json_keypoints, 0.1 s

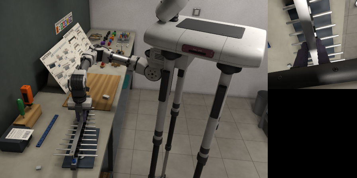R 447 429 160, 0 0 -100, -88 -47 0, 20. Base. Camera -182 1115 917, 38 -76 -53, -88 -47 4
{"arm": {"points": [446.2, 428.6, 280.1, 464.0, 438.2, 160.2, 429.1, 419.6, 160.1]}, "base": [0.0, 0.0, 0.000]}

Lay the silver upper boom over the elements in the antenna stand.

{"arm": {"points": [446.2, 427.1, 278.1, 454.8, 433.0, 158.2, 436.9, 423.3, 158.1]}, "base": [-0.1, 0.0, 0.000]}
